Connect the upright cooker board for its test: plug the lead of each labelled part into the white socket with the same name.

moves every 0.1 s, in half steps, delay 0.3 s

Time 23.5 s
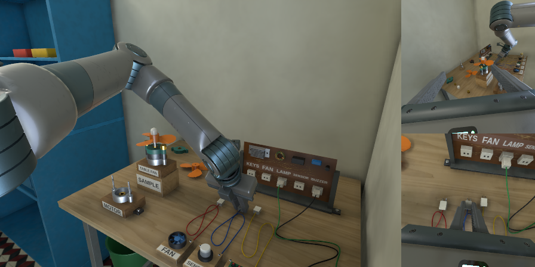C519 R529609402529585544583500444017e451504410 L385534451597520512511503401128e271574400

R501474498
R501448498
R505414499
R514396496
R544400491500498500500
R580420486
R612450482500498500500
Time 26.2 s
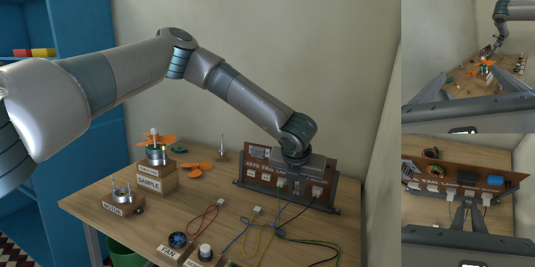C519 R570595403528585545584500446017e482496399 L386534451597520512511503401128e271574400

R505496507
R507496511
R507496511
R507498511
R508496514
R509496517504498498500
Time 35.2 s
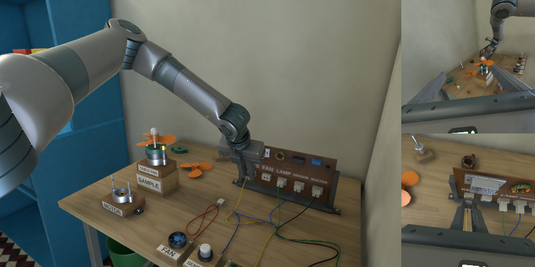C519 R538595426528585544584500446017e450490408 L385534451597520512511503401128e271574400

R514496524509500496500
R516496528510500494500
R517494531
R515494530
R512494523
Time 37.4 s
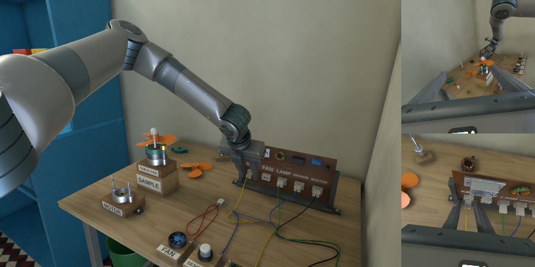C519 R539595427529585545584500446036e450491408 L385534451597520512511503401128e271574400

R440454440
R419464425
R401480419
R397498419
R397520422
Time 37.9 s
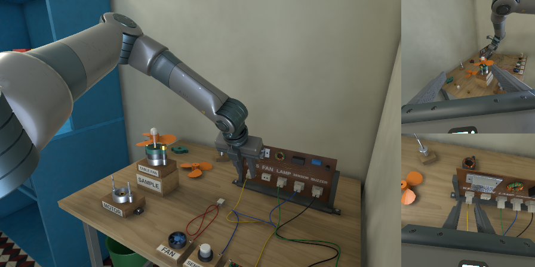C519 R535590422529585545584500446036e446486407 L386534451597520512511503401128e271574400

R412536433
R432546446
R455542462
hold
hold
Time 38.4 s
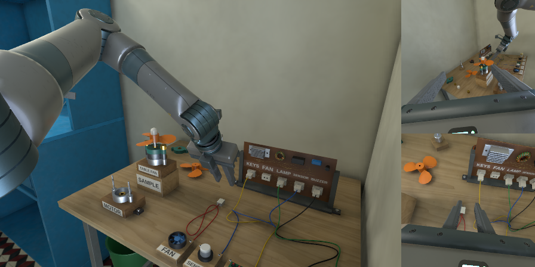C519 R515590407529584545584500446036e433486407 L385534451597520512511503401128e271574400

R498504496
hold
R499500497
R500502500
R507518508
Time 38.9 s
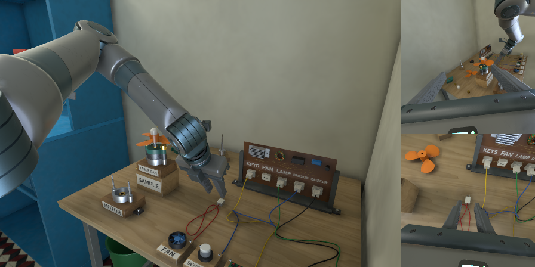C519 R510595403529585545584500446036e430491409 L385534451597520512511503401128e271574400

R512538519500502500500
R517556526
R519564527
R516556523
R512544516
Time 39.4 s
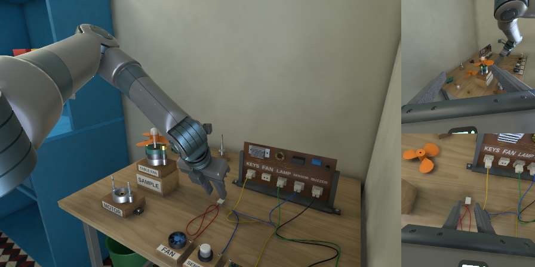C519 R511599405529585545584500446036e431493409 L385534451597520512511503401128e271574400

R508524507
hold
hold
R501500498
R501500498500500500464
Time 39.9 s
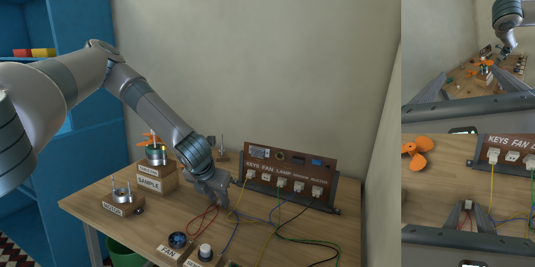C519 R513608409529585544584500445036e433502411 L385534451597520512511503401128e271574400

hold
hold
hold
hold
hold
hold
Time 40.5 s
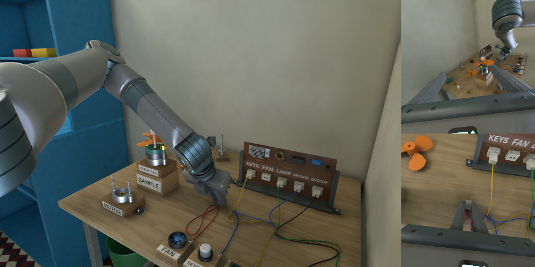C519 R513609409529585544584500445016e433502411 L385534451597520512511503401128e271574400

hold
R502498501
hold
hold
R501500498
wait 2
R501478498
R501454498
R504422498
R508404498
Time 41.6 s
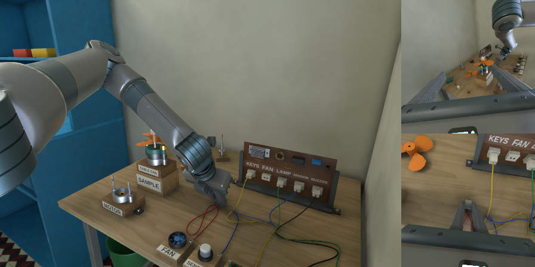C519 R513609409529585544584500445016e433502411 L385534451597520512511503401128e271574400

R533402498
R562414501
R595442504
R614468506
R625494508
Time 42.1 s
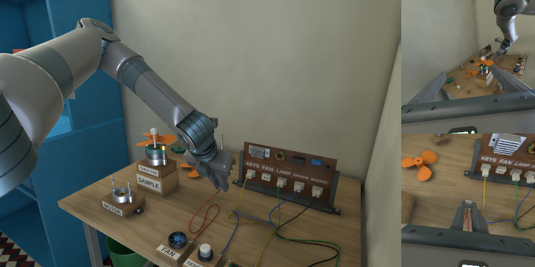C519 R516593409529585544584500445016e432490409 L385534451597520512511503401128e271574400

R625508512
R606526520
R583536528
R555536532
R536526530
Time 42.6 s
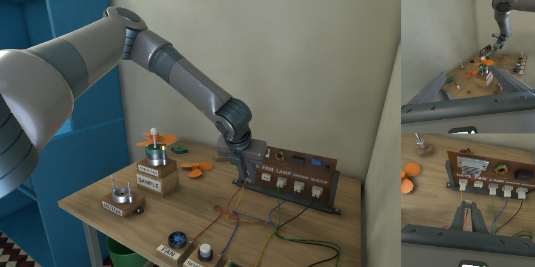C519 R538589411528585544584500445016e451484406 L386534451597520512511503401128e271574400

R520514521
hold
R503500502500498500500
hold
hold
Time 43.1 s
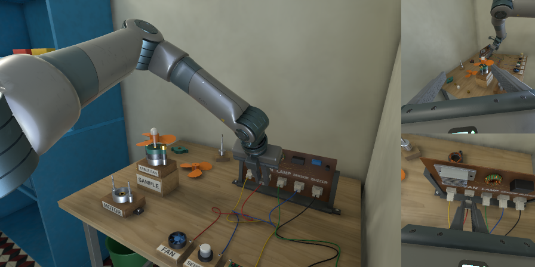C519 R548595417529585544584500445016e460490406 L386534451597520512511503401128e271574400

hold
R501498503
R504498509
R506498513
R508498514503500499500
R508498514
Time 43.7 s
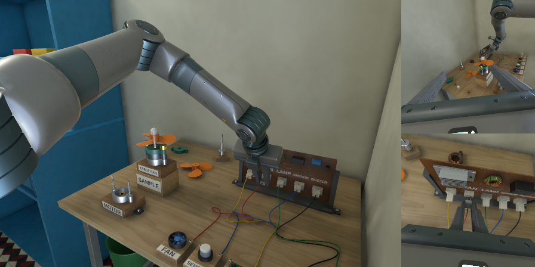C519 R548595417528585544584500446016e461491406 L386534451597520512511503401128e271574400

R510498519506500497500
R512498523
R511496525507500495500
R513496529509498496500
R514496531510498494500
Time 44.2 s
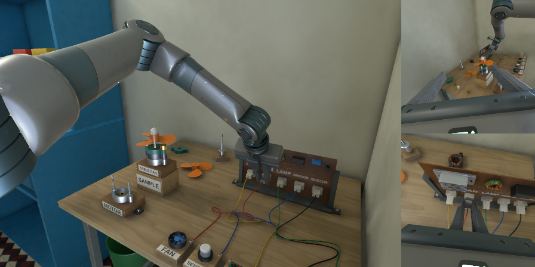C519 R549595419528585544584500446016e462491406 L385533451597520512511503401128e271574400

R513496529
R509496524509500496500
R507496516505500499500
R506498506500500500500
R503498499
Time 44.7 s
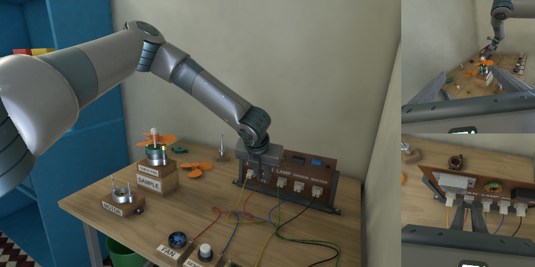C519 R550595420529584545584500446016e462492406 L385533451597520512511503401128e272574400

R499498495500500500500
hold
R498498496
hold
R498498496
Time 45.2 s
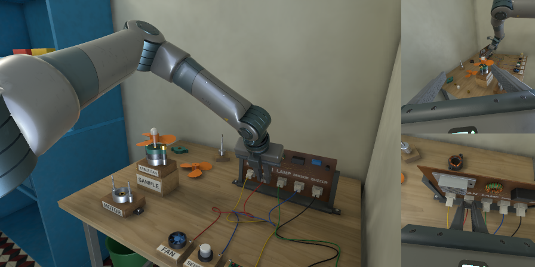C519 R550595420529585544584500446016e462491406 L385534451597520512511503401128e271574400

hold
hold
R498498496500500500519
hold
hold
R499498497
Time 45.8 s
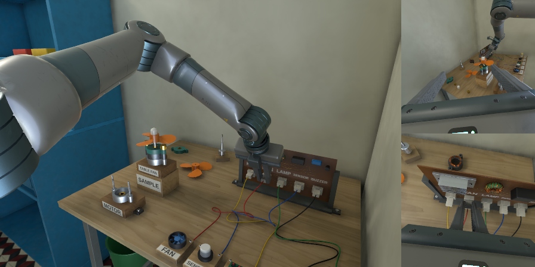C519 R550595420529585545584500446019e462491406 L386534451597520512511503401128e271574400

R496486491500500500514
R488464477
R478438455
R467422430
R461418408
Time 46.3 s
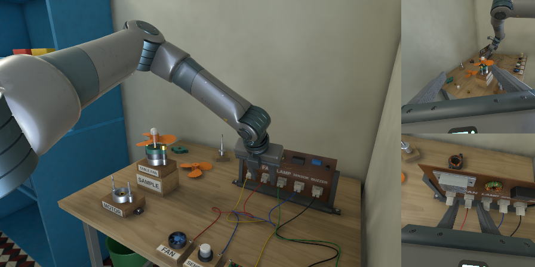C519 R549595420529585545584500446049e461491406 L386534451597520512511503401128e271574400

R457428392
R460444394
R468460407
R476476433
R488486461
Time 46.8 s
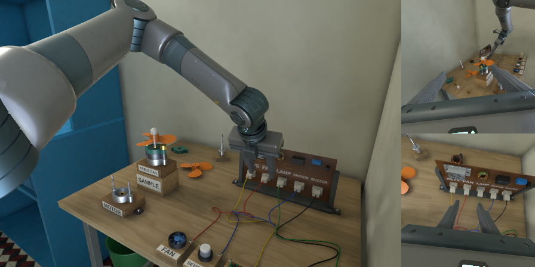C519 R543581404529584545584500446049e458479403 L385534451597520512511503401128e271574400

hold
hold
hold
hold
hold
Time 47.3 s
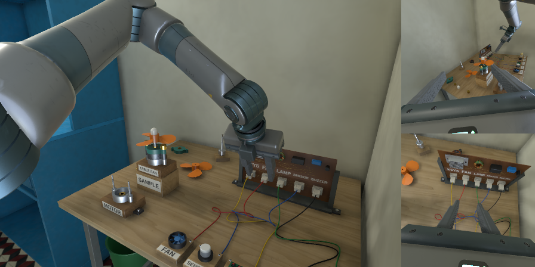C519 R539576394529585545584500446049e459474401 L385534451597520512511503401128e271574400

hold
hold
hold
hold
hold
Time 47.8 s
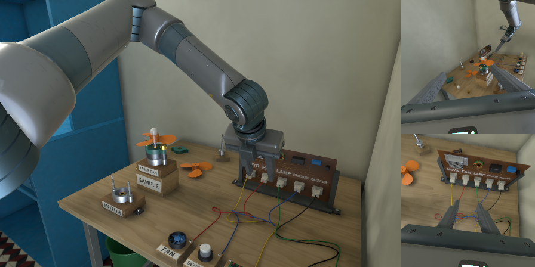C519 R539576394529585545584500446049e459474400 L386534451597520512511503401128e271574400

hold
hold
hold
hold
hold
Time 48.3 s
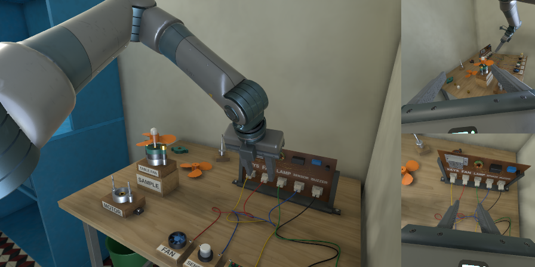C519 R539576394529585545584500446049e459474400 L386534451597520512511503401128e271574400

done
